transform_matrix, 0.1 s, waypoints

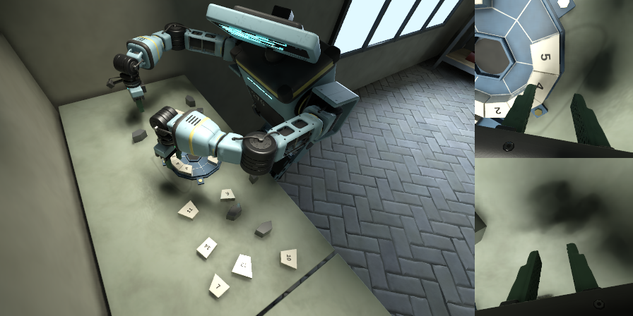R 572 -345 75, 0 0 -100, -4 -100 0, 33. L 565 32 78, 0 -1 -100, 89 46 0, 45. Base. Camera 695 574 768, -39 -49 -78, -83 55 8
right matrix: 0.999 -0.037 0.003 0.572 -0.037 -0.999 0.003 -0.345 0.003 -0.003 -1.000 0.075; gripper: 0.033
left matrix: -0.465 0.885 0.002 0.565 0.885 0.465 -0.014 0.032 -0.013 -0.004 -1.000 0.078; gripper: 0.045
base: 0.000 0.000 0.000

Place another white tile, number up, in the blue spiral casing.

right matrix: 1.000 -0.023 0.004 0.572 -0.023 -1.000 0.005 -0.345 0.004 -0.005 -1.000 0.075
left matrix: -0.475 0.880 0.004 0.565 0.880 0.475 -0.012 0.039 -0.013 -0.002 -1.000 0.078
base: 0.000 0.001 -0.001
